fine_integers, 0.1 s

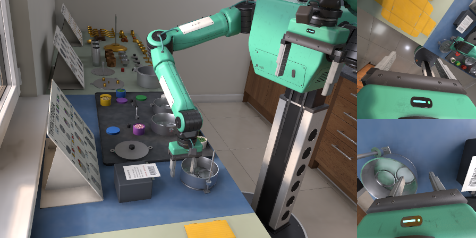R 527 -20 804, -1 0 -100, 96 -28 -1, 67. L 532 332 1286, 0 -1 -100, 0 -100 1, 110. Base. Camera 1168 691 1504, -57 -68 -46, -80 60 10
52742,-1975,80422,-25072,-18824,71,6739,53162,33245,128625,31350,-3,-3,11000,0,0,0

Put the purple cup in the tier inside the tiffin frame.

52808,-2030,82130,-25066,-18801,60,6739,53176,33247,128618,31346,-3,-5,11000,0,0,2
